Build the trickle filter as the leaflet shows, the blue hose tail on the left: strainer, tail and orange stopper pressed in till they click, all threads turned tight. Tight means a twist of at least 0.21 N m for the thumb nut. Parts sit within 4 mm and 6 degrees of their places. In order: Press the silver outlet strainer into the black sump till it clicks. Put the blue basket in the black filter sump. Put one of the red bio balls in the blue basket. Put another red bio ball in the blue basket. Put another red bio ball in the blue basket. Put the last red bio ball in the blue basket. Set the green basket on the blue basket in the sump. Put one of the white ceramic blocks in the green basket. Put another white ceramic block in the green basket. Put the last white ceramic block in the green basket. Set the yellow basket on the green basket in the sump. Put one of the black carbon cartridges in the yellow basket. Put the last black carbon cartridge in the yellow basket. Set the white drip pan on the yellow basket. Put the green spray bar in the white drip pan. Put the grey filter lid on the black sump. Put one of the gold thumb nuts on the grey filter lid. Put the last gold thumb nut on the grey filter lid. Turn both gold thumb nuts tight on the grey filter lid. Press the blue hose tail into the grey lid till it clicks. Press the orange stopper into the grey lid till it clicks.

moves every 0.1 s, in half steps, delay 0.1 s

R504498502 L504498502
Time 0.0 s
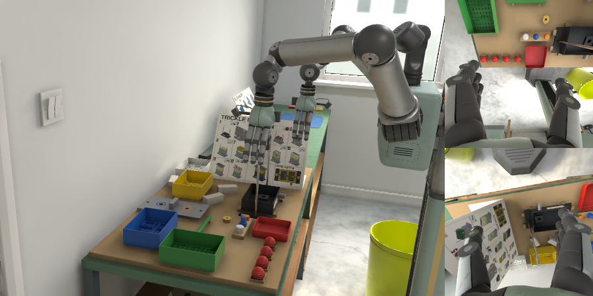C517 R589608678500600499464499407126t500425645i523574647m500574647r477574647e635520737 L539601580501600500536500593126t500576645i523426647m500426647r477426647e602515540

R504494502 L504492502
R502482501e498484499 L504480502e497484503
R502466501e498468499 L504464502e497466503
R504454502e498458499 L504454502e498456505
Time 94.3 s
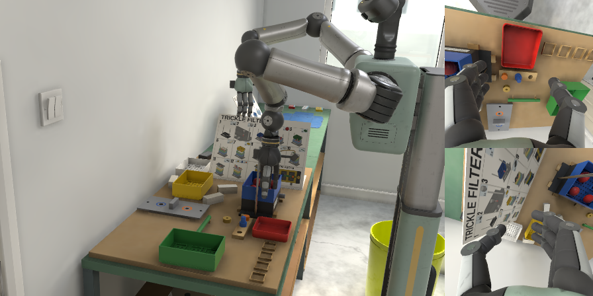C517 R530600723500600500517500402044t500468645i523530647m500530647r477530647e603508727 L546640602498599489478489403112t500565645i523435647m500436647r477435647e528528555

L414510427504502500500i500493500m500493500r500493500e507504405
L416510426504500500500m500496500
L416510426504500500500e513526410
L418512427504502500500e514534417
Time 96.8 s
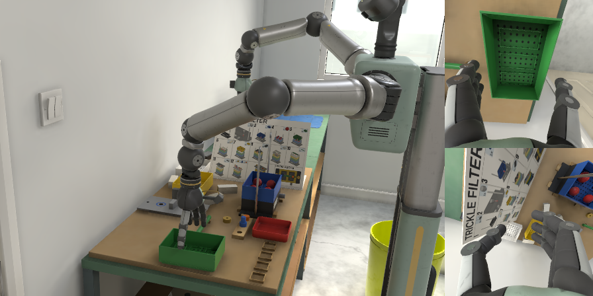C517 R530600723500600500517500402044t500468645i523530647m500530647r477530647e603508727 L488657554500600500475500403126t500575645i523426647m500426647r477426647e534546510

L504530502
L502536501
L503532499
L503522499
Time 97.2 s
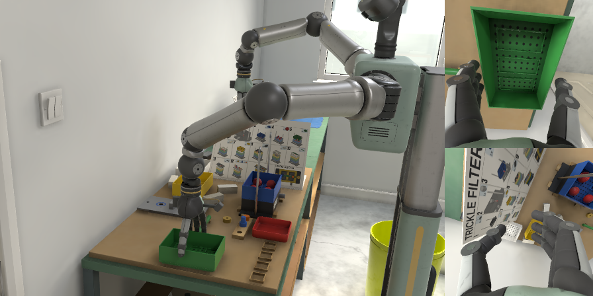C517 R530600723500600500517500402044t500468645i523530647m500530647r477530647e603508727 L488664554501600500475500403126t500575645i523426647m500426647r477426647e533550512

hold
hold
L502498501
hold
Lt500498500i500502500m500502500r500501500
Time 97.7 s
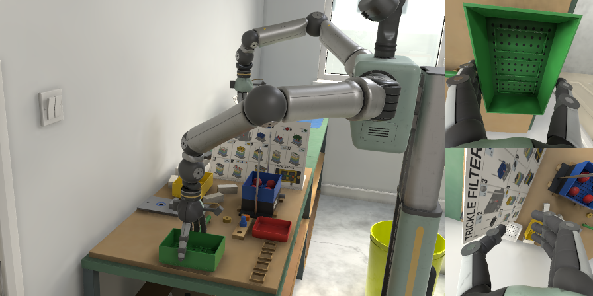C517 R530600723500600500517500402044t500468645i523530647m500530647r477530647e603508727 L488666554500600500475500403126t500575645i523426647m500426647r477426647e533551512

Lt500495500i500505500m500505500r500505500
Lt500492500i500508500m500509500r500508500
Lt500490500i500510500m500510500r500510500
Lt500491502i500504501m500504501r500503501
Lt500476505i500510503m500509503r500509503
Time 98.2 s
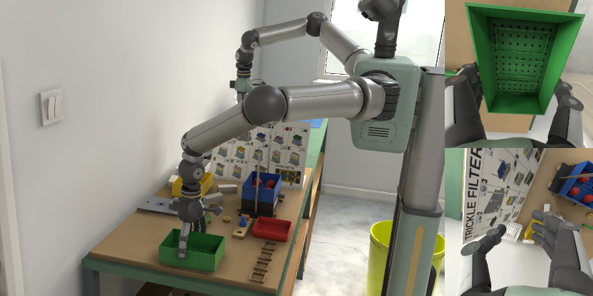C517 R530600723500600500517500402044t500468645i523530647m500530647r477530647e603508727 L488666554500600500475500403117t500569645i523434647m500434647r477434647e533551512

Lt500458504i500518505m500519505r500518505
Lt500455502i500523504m500523504r500523504
L502496501t500454499i500526503m500526503r500526503
L504484502t500455499
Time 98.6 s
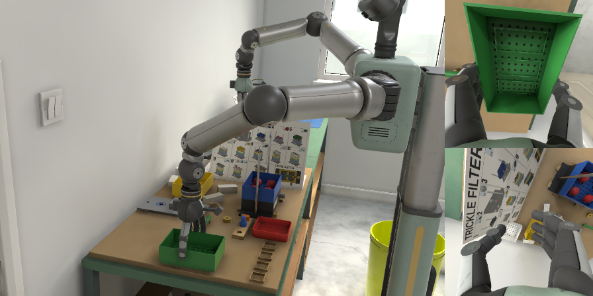C517 R530600723500600500517500402044t500468645i523530647m500530647r477530647e603508727 L488665554500600500475500403114t500565647i523433648m500433647r477433648e533551512

L506466507502504501500
L515442526502512501500
L527426549500520500500e497460512
L535422565498524499500e493456521
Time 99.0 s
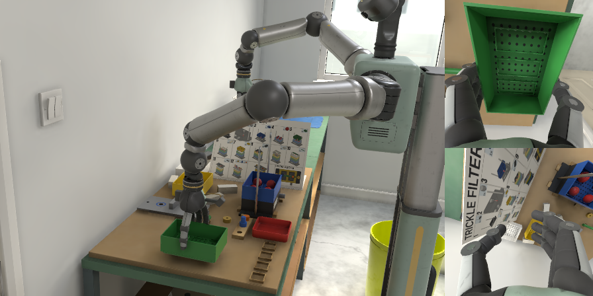C517 R530600723500600500517500402044t500468645i523530647m500530647r477530647e603508727 L491655559500600501467501406114t500565646i523434647m500434647r477434647e534545511

L538424573498524499500e491456531
L537426575501524498500
L538428573501526498500
L539428571500526500500
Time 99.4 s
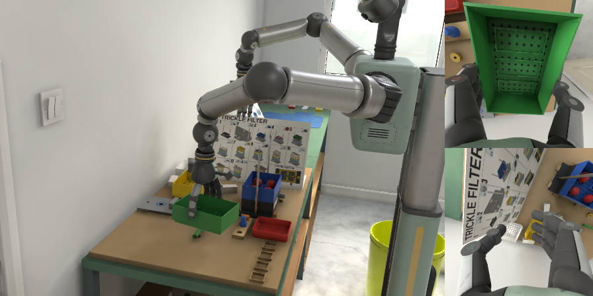C517 R530600723500600500517500402044t500468645i523530647m500530647r477530647e603509727 L498639575500600501449501414114t500565646i523434647m500434647r477434647e533536517

L538428573500526500500
L538428573501524498500e494458550
L538426573501524498500e496454555
L538428573500524500500e499450556
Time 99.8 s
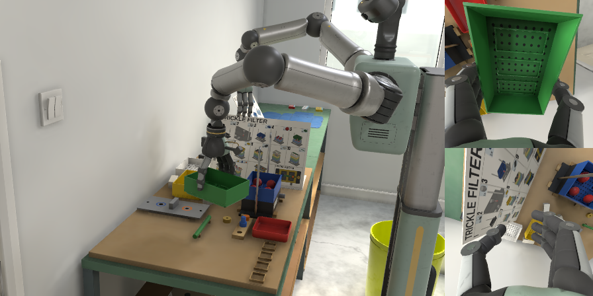C517 R530600723500600500517500402044t500468645i523530647m500530647r477530647e603509727 L506625589500600501436501424114t500565646i523434647m500434647r477434647e532529523

L538428573500526500500e506440561
L540426574500526500500e511440566
L539428571500524500500e510450561
L539428571500524500500e519446563
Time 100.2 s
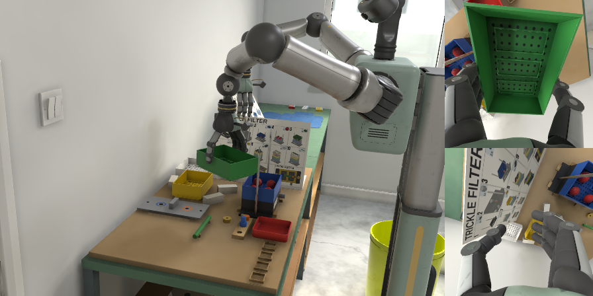C517 R530600723500600500517500402044t500468645i523530647m500530647r477530647e603508727 L515608607500600500421500439114t500565646i523434647m500434647r477434647e534514538

L538426573501526498500e527438568
L541432570501526498500e528448567
L544434574500526500500
L552446577500526500500
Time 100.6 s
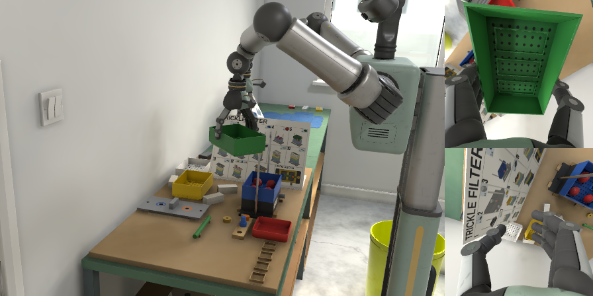C517 R530600723500600500517500402044t500468645i523530647m500530647r477530647e603508727 L522595621500600500412500453114t500565646i523434647m500434647r477434647e538504549

L558454582500528500500
L565468581500528500500
L569480578502528501500
L570498574502528501500e525494572
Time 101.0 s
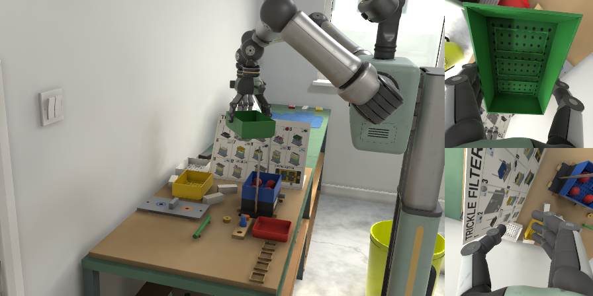C517 R530600724500600500517500402044t500468645i523530647m500530647r477530647e603508727 L535587639500600499404500473114t500565646i523434647m500434647r477434647e544499564

L571514572500530500500e524502574
L564542563500532500500e515518572
L549568548501534498500e500536561
L531590529501532498500e484554547
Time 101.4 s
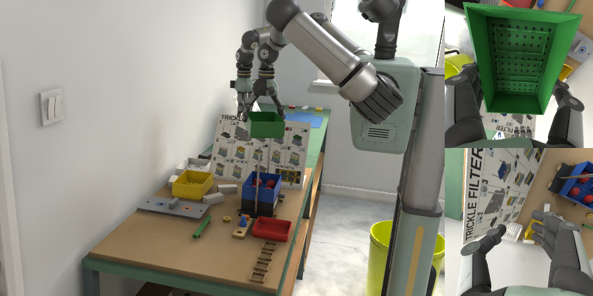C517 R530600724500600500517500402044t500468645i523530647m500530647r477530647e603508727 L549593654500600499400500496114t500565646i523434647m500434647r477434647e549499580

L514600513502528501500
L504606500502526501500
L502604496502526501500
L504602495502522501500
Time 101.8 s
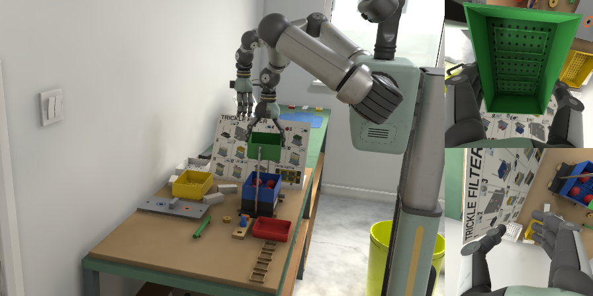C517 R530600723500600500517500402044t500468645i523530647m500530647r477530647e603509726 L551619657500600499402500520114t500565646i523434647m500434647r477434647e544514590

L503594497500516500500
L502574496500510500500
L502546496e496526514
L502518496
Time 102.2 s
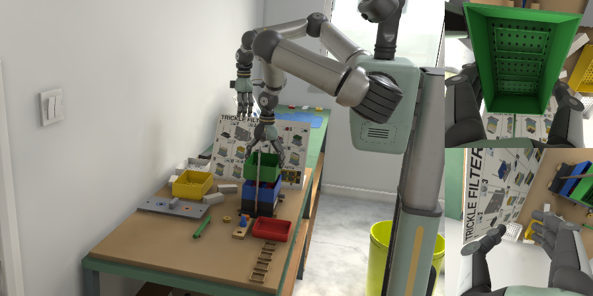C517 R530600724500600500517500402044t500468645i523530647m500530647r477530647e603508727 L552635657501600500404501528114t500565646i523434647m500434647r477434647e542524594

hold
hold
hold
L501498498
hold
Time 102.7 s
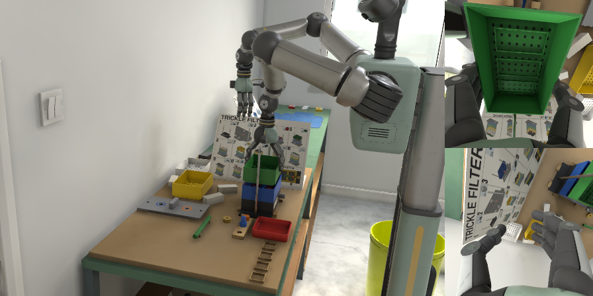C517 R530600723500600500517500402044t500468645i523530647m500530647r477530647e603508727 L552636657500600500404500528114t500565646i523434647m500434647r477434647e542524594

L502498496
L500498496
hold
L502498496
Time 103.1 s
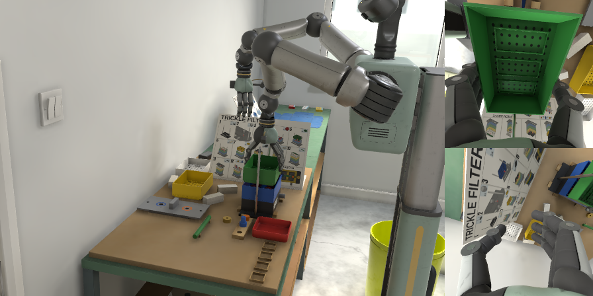C517 R530600724500600500517500402044t500468645i523530647m500530647r477530647e603508727 L551636657500600500404500528114t500565646i523434647m500434647r477434647e541524594

hold
hold
L503508497
L504518495500502500500
L504520495
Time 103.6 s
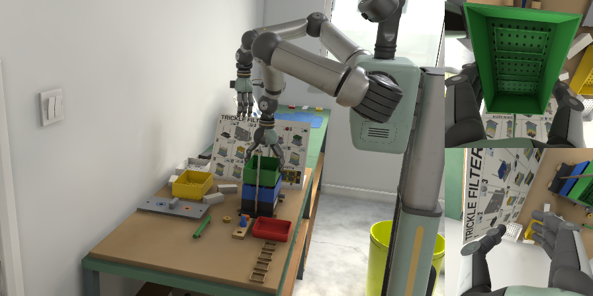C517 R530600723500600500517500402044t500468645i523530647m500530647r477530647e603508727 L552638657501600500404501528114t500565646i523434647m500434647r477434647e541525594

L502516496
L502510496
hold
hold
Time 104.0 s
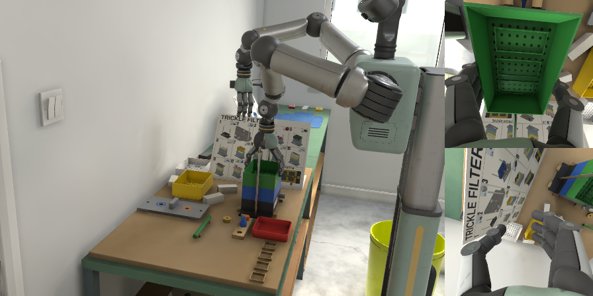C517 R530600724500600500517500402044t500468645i523530647m500530647r477530647e603508727 L552641657500600500404500528114t500565646i523434647m500434647r477434647e541527595

Lt500477503i500513503m500513503r500513503
Lt500499500i500500501m500500501r500500501
Lt500501500i500499500m500499500r500499500
hold
Lt500500501i500500501m500500501r500500501
Lt500500501i500499500m500499500r500499500
Lt500504500i500496500m500496500r500496500
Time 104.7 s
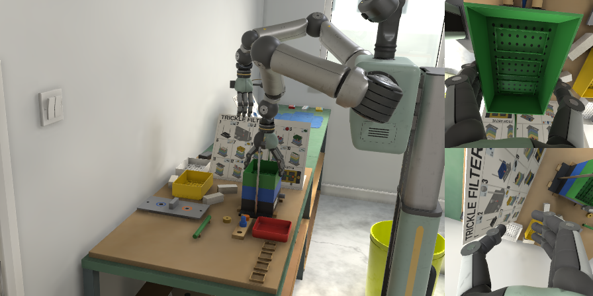C517 R530600723500600500517500402044t500468645i523530647m500530647r477530647e603508727 L552641657501600500404501528120t500569646i523431647m500431647r477431648e541527595

Lt500507500m500496500r500495500
Lt500507499i500496499r500496499
Lt500504500i500499500m500499500
L502490496t500500499r500501500
L502476496t500499500
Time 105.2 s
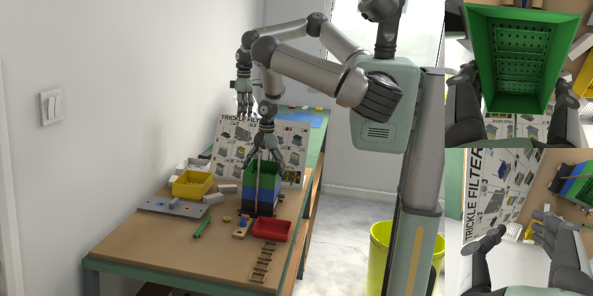C517 R530600724500600500517500402044t500468645i523530647m500530647r477530647e603508727 L552641657501600500404501528126t500576645i523427647m500427647r477426647e541527595

L503466499
L503462499
L501468498
hold
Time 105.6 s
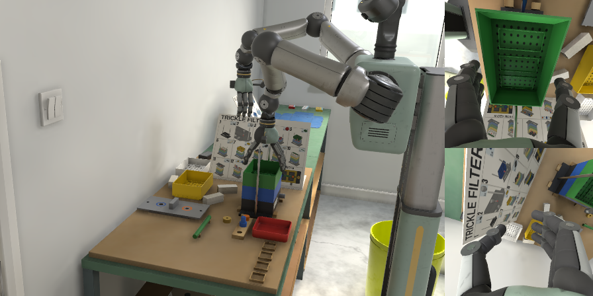C517 R530600723500600500517500402044t500468645i523530647m500530647r477530647e603508727 L552635657500600500404500528126t500575645i523427647m500427647r477427647e541523593

L502496496
hold
hold
L489488500502504501500t500497500i500503500m500503500r500503500
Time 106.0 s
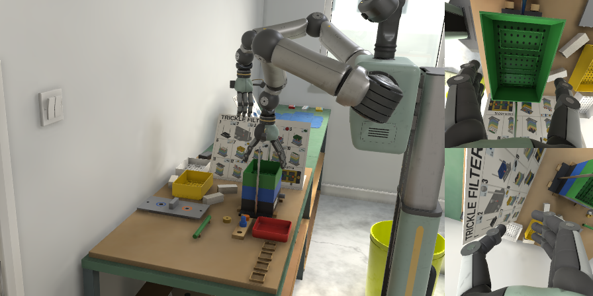C517 R530600724500600500517500402044t500468645i523530647m500530647r477530647e603508727 L552633657501600500404501528126t500575645i523427647m500427647r477427647e542522593

L474480500502510501500t500494500i500506500m500506500r500506500
L452478501499516502500t500491499i500509499m500509499r500509499
L436482502499520502500t500490499i500510499m500510499r500510499
L429486504500522500500t500491499i500510499m500510499r500510499e505492502
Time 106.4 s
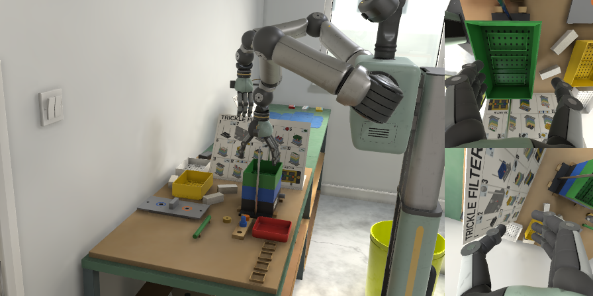C517 R530600723500600500517500402044t500468645i523530647m500530647r477530647e603508727 L542629657500600500408500539112t500566645i523437647m500437647r477436647e542520591

L427488503500522500500t500492500i500510500m500510500r500510500e507494505
L427490503500522500500t500494500i500511500m500510500r500511500
L429494504500520500500t500494500i500511500m500511500r500511500e498518510
L429504504501522503500t500493500i500512500m500512500r500512500e491536511
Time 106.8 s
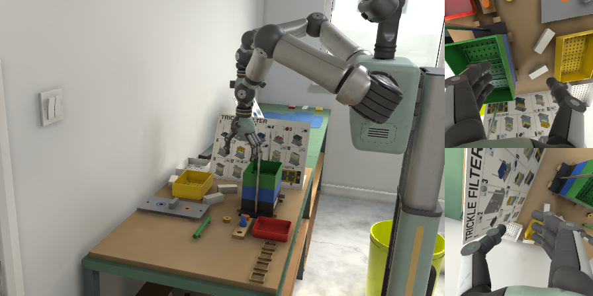C517 R530600724500600500517500402044t500468645i523530647m500530647r477530647e603508727 L526627659501600499415501553092t500558645i523449647m500449647r477449647e542520593

L431516503501524503500t500492500i500512500m500512500r500512500e487552514
L438534501500526500500t500491500i500512500m500512500r500512500e489562519
L450548500500524500500t500491500i500512500m500512500r500512500e492568523
L465560500499522502500t500490500i500511500m500511500r500511500e494572519
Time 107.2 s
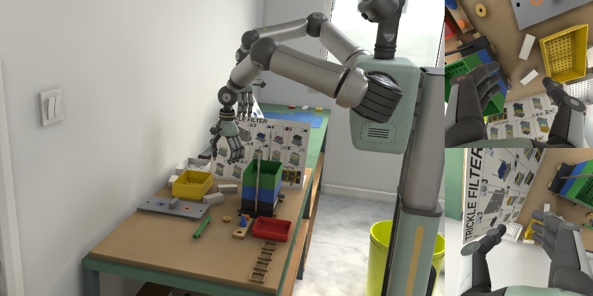C517 R530600723500600500517500402044t500468645i523530647m500530647r477530647e603508727 L512635660501600500427501568070t500550645i523463647m500462647r477463647e540532596

L478566499501520503500t500490500i500505500m500505500r500505500e494576515
L487572499501518503500t500490500i500504500m500504500r500504500e496578514
L490572498501516503500t500490500e504578515
L493572497499516502500t500490500m500502500e510576522
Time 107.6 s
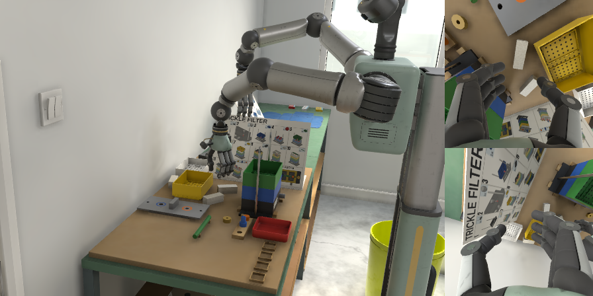C517 R530600724500600500517500402044t500468645i523530647m500530647r477530647e603509727 L508648660500600500436500576055t500541645i523468647m500468647r477468647e539544597

L493570497500512500500t500491498i500506499m500506499r500506499e518566523
L499558497500506500500t500499500i500501500m500501500r500501500e518560519
L501540498t500498500
L502518496
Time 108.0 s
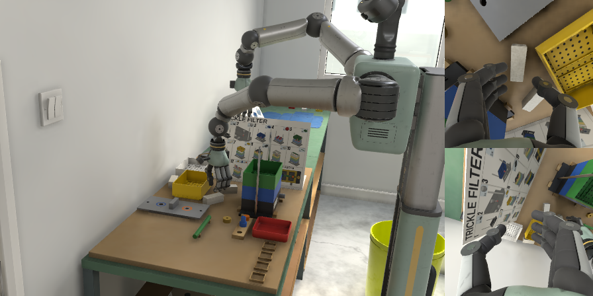C517 R530600724500600500517500402044t500468645i523530647m500530647r477530647e603508727 L507662661501600499441501581044t500533645i523472646m500472646r477472646e541558601

Lt500498500
L503498497
hold
L503500497
L504512495
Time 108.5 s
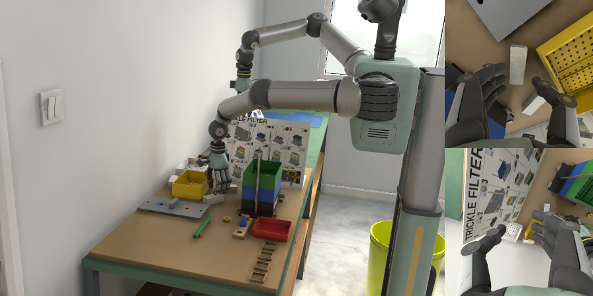C517 R530600723500600500517500402044t500468645i523530647m500530647r477530647e603509726 L507664661501600500441501581044t500532645i523471647m500470647r477471647e542560602

L507526494501500498500
L507532494
L502530495
L502516496
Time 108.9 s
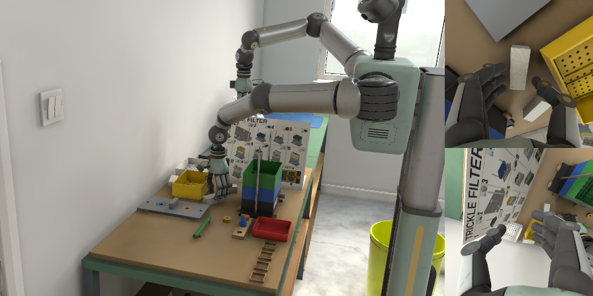C517 R530600724500600500517500402044t500468645i523530647m500530647r477530647e603509726 L508671660502600500441501581044t500532645i523471647m500470647r477471647e544565603

hold
hold
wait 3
L505498493
hold
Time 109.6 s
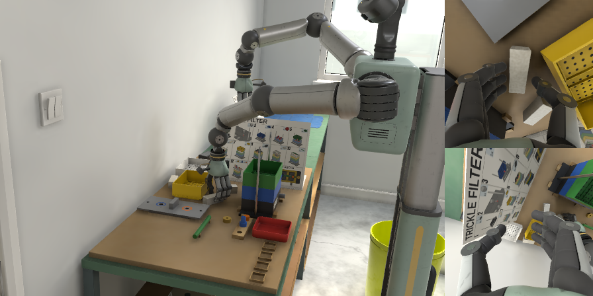C517 R530600723500600500517500402044t500468645i523530647m500530647r477530647e603509726 L508671660502600500441501581044t500532645i523471647m500470647r477471647e544566603

hold
hold
Lt500496500i500503500m500504500r500503500
Lt500493500i500507500m500507500r500507500
Lt500490500i500510500m500510500r500510500
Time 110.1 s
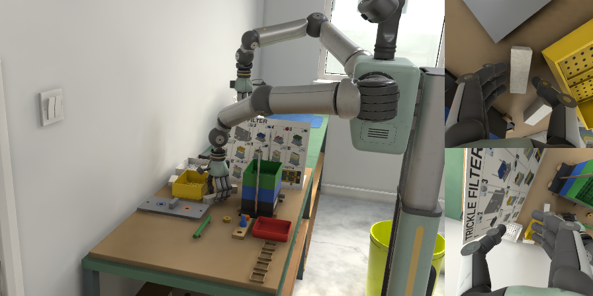C517 R530600724500600500517500402044t500468645i523530647m500530647r477530647e603509726 L508671660501600500441501581041t500531645i523472647m500472647r477472647e543565603

Lt500495500i500505500m500505500r500505500
Lt500495500i500505500m500505500r500505500
Lt500494498i500503499m500503499r500503499
Lt500480492i500510497m500510497r500510497
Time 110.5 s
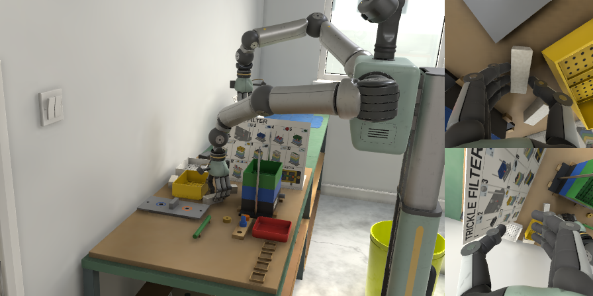C517 R530600723500600500517500402044t500468645i523530647m500530647r477530647e603509726 L508671660501600500441501581029t500525645i523478647m500478647r477478647e543565603

Lt500469485i500516494m500516494r500516494
L502488496t500470485i500516494m500516494r500516494
L502474496500498500500t500472486i500517494m500517494r500517494
L502458495499488502500t500473487
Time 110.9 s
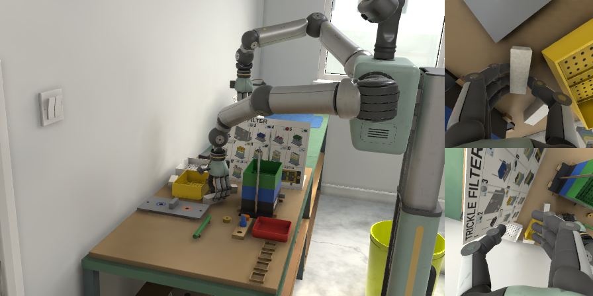C517 R530600724500600500517500402044t500468645i523530647m500530647r477530647e603509726 L508671660502600500441501581024t500521644i523479646m500479646r477479646e543565603

L504446495497474501500t500474488
L503440497497466501500r500516494
L503438497497464501500t500475489i500516495r500516495
L504438495497464503500
